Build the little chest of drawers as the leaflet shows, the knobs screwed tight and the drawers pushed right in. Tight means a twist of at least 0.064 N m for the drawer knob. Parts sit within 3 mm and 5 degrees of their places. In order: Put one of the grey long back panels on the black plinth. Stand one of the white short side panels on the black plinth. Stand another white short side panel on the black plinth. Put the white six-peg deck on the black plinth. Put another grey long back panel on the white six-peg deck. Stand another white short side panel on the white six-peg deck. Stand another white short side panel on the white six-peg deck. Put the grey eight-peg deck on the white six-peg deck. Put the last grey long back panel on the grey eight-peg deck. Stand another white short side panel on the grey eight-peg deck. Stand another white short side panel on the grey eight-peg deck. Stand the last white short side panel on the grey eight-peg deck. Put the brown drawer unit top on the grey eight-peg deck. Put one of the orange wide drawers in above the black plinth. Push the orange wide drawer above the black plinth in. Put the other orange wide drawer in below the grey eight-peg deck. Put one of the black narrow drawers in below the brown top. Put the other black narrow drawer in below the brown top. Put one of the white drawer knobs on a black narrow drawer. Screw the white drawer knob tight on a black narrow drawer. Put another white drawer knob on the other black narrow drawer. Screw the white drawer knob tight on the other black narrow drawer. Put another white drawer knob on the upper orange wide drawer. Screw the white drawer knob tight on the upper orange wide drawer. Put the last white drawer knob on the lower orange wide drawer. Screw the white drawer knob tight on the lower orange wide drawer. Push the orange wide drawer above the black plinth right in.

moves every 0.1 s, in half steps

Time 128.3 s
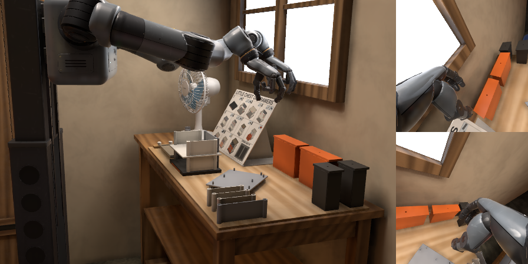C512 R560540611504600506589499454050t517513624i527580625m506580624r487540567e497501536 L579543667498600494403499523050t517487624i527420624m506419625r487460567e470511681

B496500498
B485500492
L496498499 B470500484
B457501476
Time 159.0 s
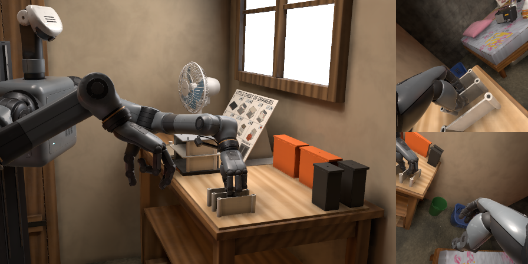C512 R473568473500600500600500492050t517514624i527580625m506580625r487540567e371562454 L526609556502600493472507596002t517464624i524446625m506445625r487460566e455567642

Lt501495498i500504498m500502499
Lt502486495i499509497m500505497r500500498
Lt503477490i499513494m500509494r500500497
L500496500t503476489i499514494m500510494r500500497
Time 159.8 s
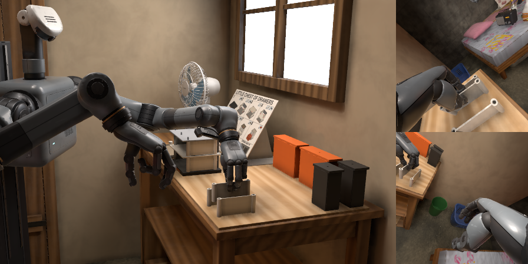C512 R473568473500600500600500492050t517514624i527580625m506580625r487540567e371562454 L526599556502600493472507596000t516461623i524448625m506447624r487460561e456564643

L500400502
L500396500t504476489r500499498
L500396500
L500394502
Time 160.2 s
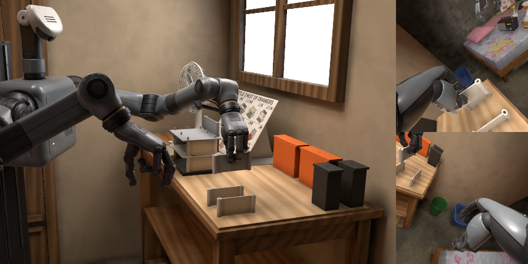C512 R473568473500600500600500492050t517514624i527580625m506580625r487540567e371562454 L526577556502600493472507596000t516461623i524448625m506447624r487459558e459554642

L498396508r500499499e509442496
L496400518
L489414543
L481434568
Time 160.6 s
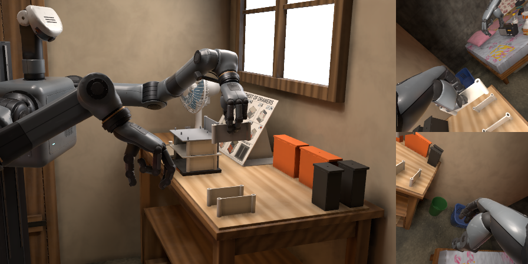C512 R473568472500600500600500492050t517514624i527580625m506580625r487540567e371562454 L525556561502600493472507596000t516461623i524448625m506447624r487458557e460543643

L476460589
L474482599
L471498602
L471502602
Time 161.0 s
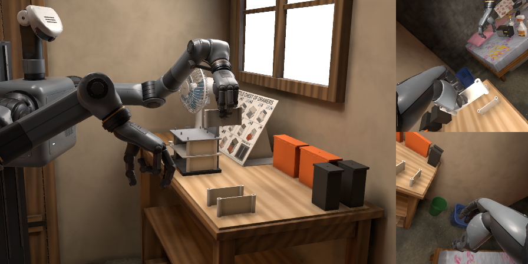C512 R473568473500600500600500492050t517514624i527580625m506580625r487540567e371562454 L520550581503600493472508596000t516461623i524448625m506447624r487458557e456546659

L471502602
L471502602e459506575
L471502602
L471502604
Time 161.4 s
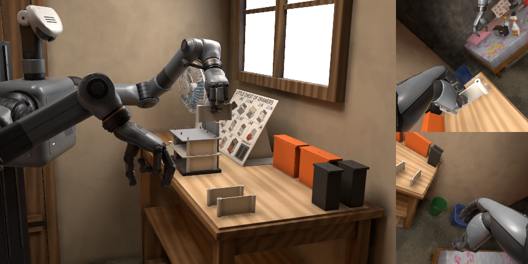C512 R473568473500600500600500492050t517514624i527580625m506580625r487540567e371562454 L513550603503600493472508596000t516461623i524448625m506447624r487458557e447548676

L471502602
L471502602
L471502602
L471502604502500502500
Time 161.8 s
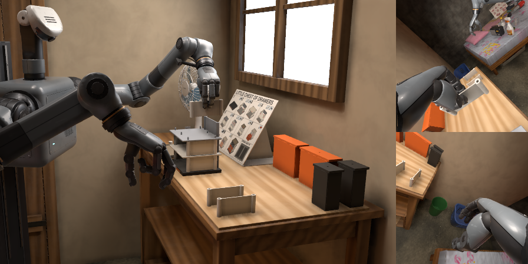C512 R473568473500600500600500492050t517514624i527580625m506580625r487540567e371562454 L507549625503600493472508596000t516461623i524448625m506447624r487458557e436549688

L471502602
L473502605
L473502605
L471502602
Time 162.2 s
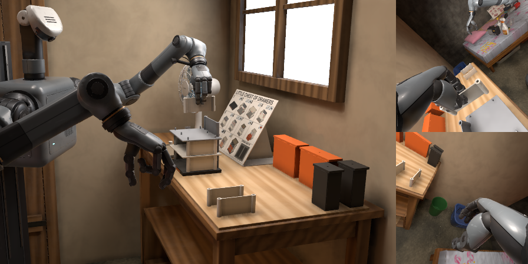C512 R473568473500600500600500492050t517514624i527580625m506580625r487540567e371562454 L500549647502600493472507596000t516461623i524448625m506447624r487458557e424548697

L471502602e449486528
L473502603
L473502605
L472508600
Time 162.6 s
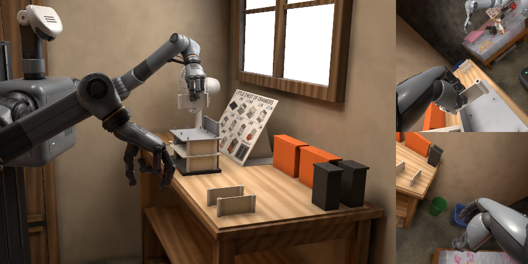C512 R473568473500600500600500492050t517514624i527580625m506580625r487540567e371562454 L494549669502600493472507596000t516461623i524448625m506447624r487458557e414546702

L476526591
L479548575
L488568545
L497578516
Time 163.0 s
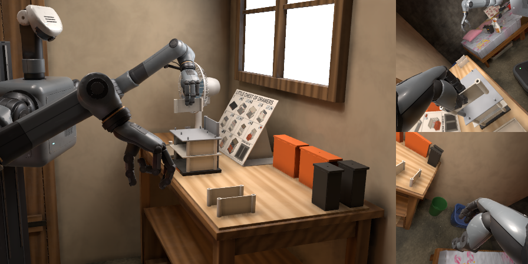C512 R473568473500600500600500492050t517514624i527580625m506580625r487540567e371562454 L489558685502600493472507596000t516461623i524448625m506447624r487458557e407549705

L500568502
L500550500e489514502
L500526498
hold
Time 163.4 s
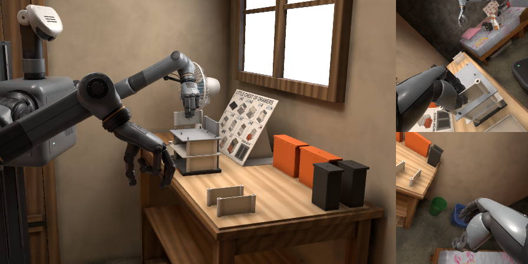C512 R473568473500600500600500492050t517514624i527580625m506580625r487540567e371562454 L490569685501600494472506596000t516461623i524448625m506447624r487458557e404553705

hold
Lt504477490i499516493r500499499
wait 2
L498500500
hold
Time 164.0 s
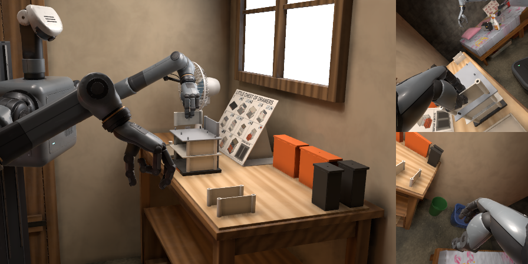C512 R473568473500600500600500492050t517514624i527580625m506580625r487540567e371562454 L489569685501600494472506596000t517461623i524448625m506447624r486457556e404554705

hold
hold
L500500500495498503500
L498502502493494505500
L498510502495496503500
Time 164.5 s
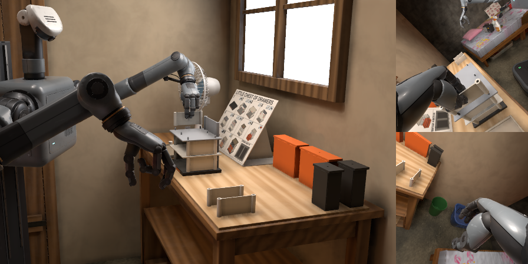C512 R473568473500600500600500492050t517514624i527580625m506580625r487540567e371562454 L489570685500600491470509595000t517461623i524448625m506447624r486457556e404554705

L498516500
L500518498
L500520500
L500514500
